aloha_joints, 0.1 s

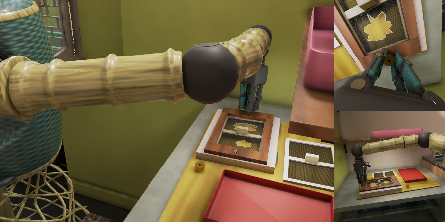R joints 98 15 80 81 99 84 -144, 814 93 77, 0 0 -100, -48 88 0, 23. Torso joints 534. Camera 456 -902 564, 7 89 -45, 100 -7 0
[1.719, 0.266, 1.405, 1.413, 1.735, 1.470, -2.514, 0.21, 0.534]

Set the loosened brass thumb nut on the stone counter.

[1.731, 0.255, 1.409, 1.395, 1.748, 1.481, -2.468, 0.12, 0.534]
